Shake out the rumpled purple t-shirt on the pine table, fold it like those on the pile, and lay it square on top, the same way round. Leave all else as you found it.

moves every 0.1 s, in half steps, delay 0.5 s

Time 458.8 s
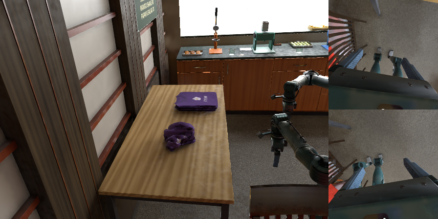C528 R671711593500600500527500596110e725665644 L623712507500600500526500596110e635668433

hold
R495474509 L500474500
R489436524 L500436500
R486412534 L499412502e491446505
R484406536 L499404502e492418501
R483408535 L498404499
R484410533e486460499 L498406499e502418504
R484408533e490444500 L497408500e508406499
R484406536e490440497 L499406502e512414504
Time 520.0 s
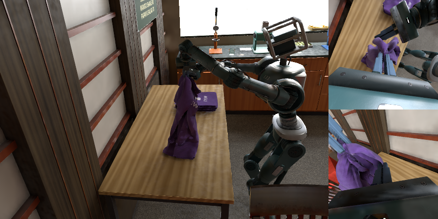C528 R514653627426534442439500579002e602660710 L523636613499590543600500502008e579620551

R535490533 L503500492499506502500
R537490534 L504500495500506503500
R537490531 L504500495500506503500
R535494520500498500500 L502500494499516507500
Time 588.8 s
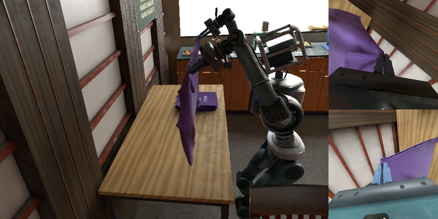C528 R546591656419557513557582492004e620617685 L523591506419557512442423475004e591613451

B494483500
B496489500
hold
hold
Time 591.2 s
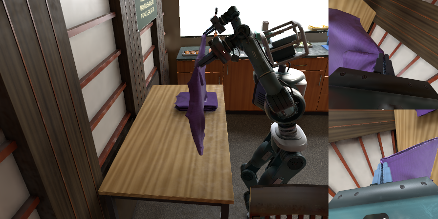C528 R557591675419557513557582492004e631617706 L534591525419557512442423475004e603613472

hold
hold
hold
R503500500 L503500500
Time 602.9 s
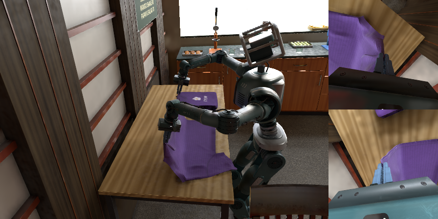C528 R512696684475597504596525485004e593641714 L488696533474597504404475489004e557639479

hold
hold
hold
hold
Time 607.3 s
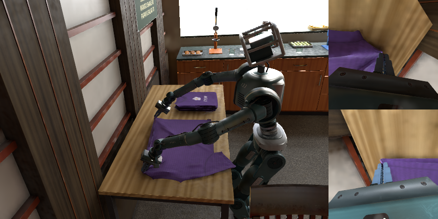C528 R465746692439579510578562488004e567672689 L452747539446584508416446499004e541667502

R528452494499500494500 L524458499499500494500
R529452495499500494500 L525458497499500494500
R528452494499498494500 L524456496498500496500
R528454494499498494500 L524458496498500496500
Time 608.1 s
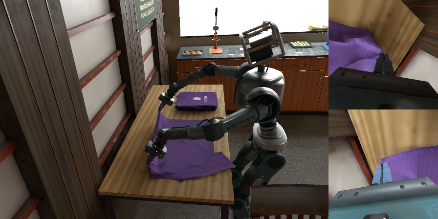C528 R476728690445583509582556487004e575658701 L461731538451587508413451499004e545656492

R546470493501500493500 L545470492499500492500
R548470494499500492500 L545470495499500492500
R547470491498500493500 L544470496498500493500
R547470491498500493500 L543468493498500493500
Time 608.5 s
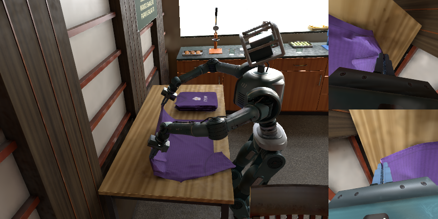C528 R482719688449585508584552487004e579653706 L467722537454588507411454499004e548651487

R546472493499500492500 L545472492499500492500
R546484493501500493500 L549486493499500492500
R547498491499500494500 L552498492499500494500e524492479
R549506493498500493500 L556502490499500494500
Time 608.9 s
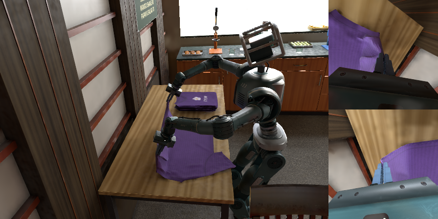C528 R493712687453588507587548487004e586648711 L477716535459591507409458500004e553647481

R549504493499500492500 L556504490498500493500
R547504491501500493500 L556504490498500493500
R542504492499500494500 L550504491499500494500
R525502497 L531502496
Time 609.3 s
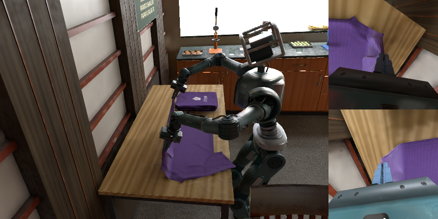C528 R503706685457590507589543486004e593646714 L488710534463593506407463501004e558645476

R508500499 L511502499500500497500
hold
hold
hold
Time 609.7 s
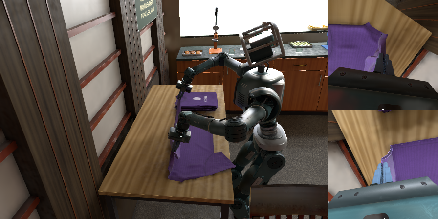C528 R514707683462592506591539486004e599646717 L500711532467594505406467501004e564645471

hold
R502502501
hold
hold
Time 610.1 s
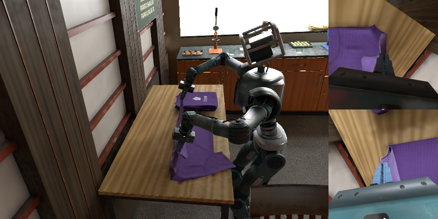C528 R517707682463593505592537486004e601647718 L504711531469595505405469501004e566646469

hold
hold
hold
hold
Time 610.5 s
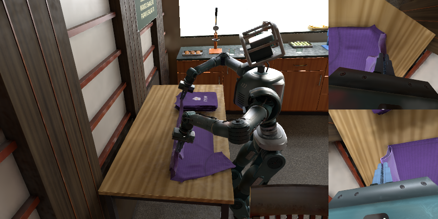C528 R518707682463593505592537486004e601647718 L504711531469595505405469501004e566646469

hold
hold
hold
hold
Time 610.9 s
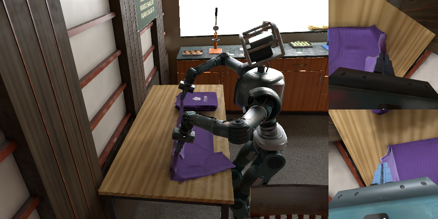C528 R518708682463593505592537486004e601647718 L504711531469595505405469501004e566646470

hold
hold
hold
hold
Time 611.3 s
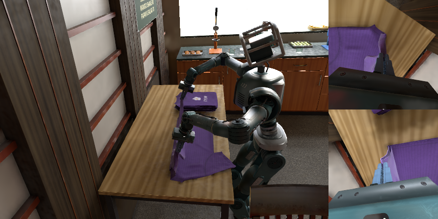C528 R518708682463593505592537486004e601647718 L504711531469595505405469501004e566646470

hold
hold
hold
hold
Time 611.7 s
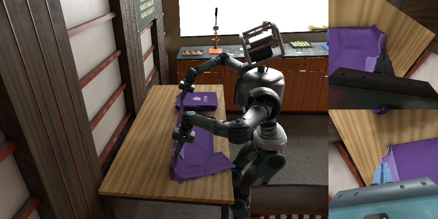C528 R518708682463593505592537486004e601647718 L504711531469595505405469501004e566646470

hold
hold
hold
hold
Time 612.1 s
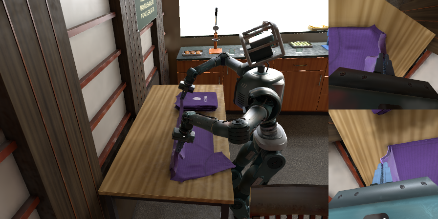C528 R518708682463593505592537486004e601647718 L504711531469595505405469501004e566646470

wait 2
R496514502e494498498 L494514501
R490528503500500503500e494500498 L489528501
R488534503501500506500 L489534501
R488532503501500506500 L487532500
R485530503501500506500 L478526503
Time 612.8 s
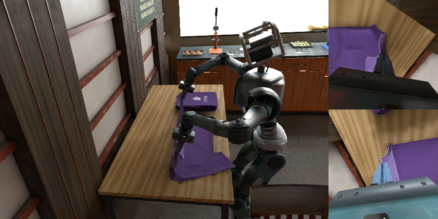C528 R518708682463593505592537486004e601647718 L504711531469595505405469501004e566646470

R479530504501500506500 L468528505
R478530506501500506500 L462526506e476498521
R478530506502500507500 L462526506
R479528504502500507500 L465524506500500503500
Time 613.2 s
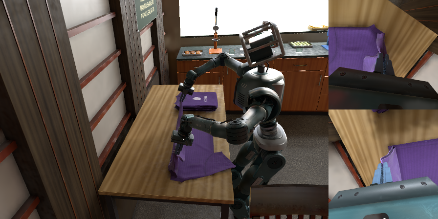C528 R516713683461592506591539486004e600647718 L502716532469595505405469501004e564647471

R479528504501500506500 L465524506
R479530504501500506500e482508494 L465526506500500503500
R479532504501500506500e483506492 L465528506
R482532504501500506500 L466528504
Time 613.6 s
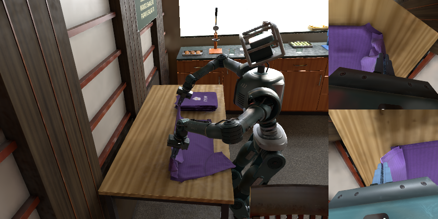C528 R512719684457590506589543486004e597650717 L496723532469595505405469501004e559648475

R482532504502500507500 L469528504499500502500
R482530504502500507500 L468526505
R482532504501500506500 L468526505500500503500
R485534503499500507500 L468528505
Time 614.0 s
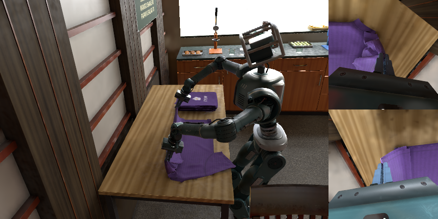C528 R507726685453588507587547487004e594653715 L488728534468595505405468501004e554649480

R486536502501500508500 L465532506
R486536502502500507500 L463532504
R486534502501500506500 L466530504
R492522501 L480520502
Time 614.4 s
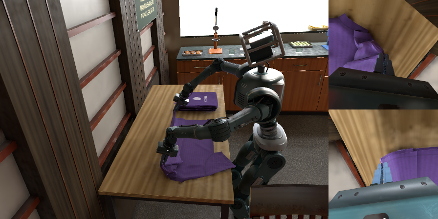C528 R503733685449586508585551487004e591656713 L480734535467594505406467501004e549653485

hold
hold
hold
hold
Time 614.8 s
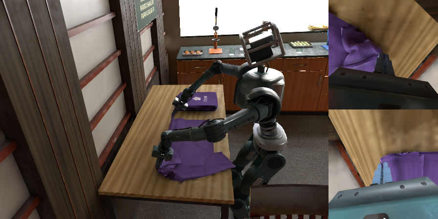C528 R500741686445583509582556488004e588661712 L473741536466594505406466501004e545657491

hold
hold
R490484503 L494488501500500503500
R479470504502502501500 L490476503501500506500
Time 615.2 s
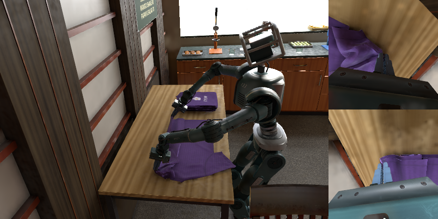C528 R498744686444582508581557487004e587662711 L470744537466594505406466501004e544659494

R476464504 L490472503501500506500
R475464506 L490474500501500506500
R475464506 L490472500501500506500
R476466504e489482494 L492472501501500506500
R476464504e488480493 L489474501501500506500
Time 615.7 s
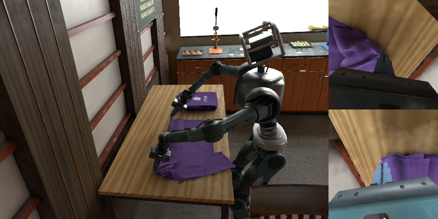C528 R497742687444582509581557487004e587662711 L469742537465593506406465501004e544659493

R476466504e488484493 L486474502501500506500
R476466504e491486493 L486474502501500506500e500486497
R476466504e492488494 L489474501501500506500
R476466504e492488494 L488472503501500506500
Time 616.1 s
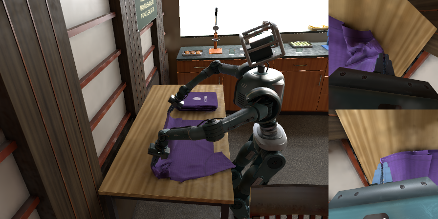C528 R491734688444582509581557487004e585659710 L467736537461592506408461500004e545657492

R478470503e492490494 L489478501501500506500
R486480502e495494496 L493486499
Re500498500
R500500500499500502500
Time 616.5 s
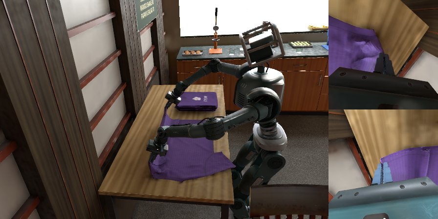C528 R486726688444582509581557487004e583655708 L465730537457590507410457500004e545654491

hold
hold
hold
hold
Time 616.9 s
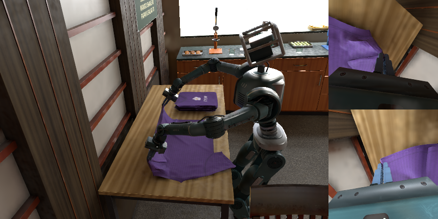C528 R482721689444582509581557487004e581653707 L463726538454589507411454500004e545652491

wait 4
R485504503 L496502502500500503500
R471510505 L492506501
R466512504 L489510501500500503500
R466512504 L490508503500500503500
R468510505 L492506501501500506500
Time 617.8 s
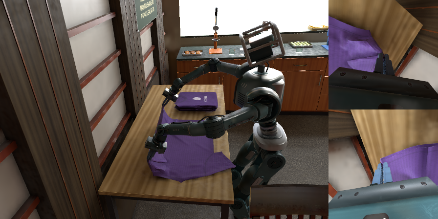C528 R482721689443582509581558487004e581653707 L463726538454589507411454500004e545652491

R471512505 L492508501
R485524503502498501500 L494520501500500503500
R500536500502498504500 L497528500501500506500
R508542499501500506500 L500532500
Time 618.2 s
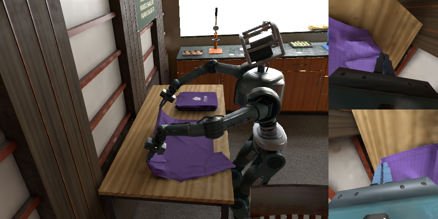C528 R476723690443582509581557487004e577655704 L461728538452588508412452500004e544653492

R511538499501502506500 L501532498501500506500
R518530499501500506500e510504510 L504530498501500506500
R527520498501500506500 L507526498501500506500
R528514497502500507500 L507524498499500507500e501508498
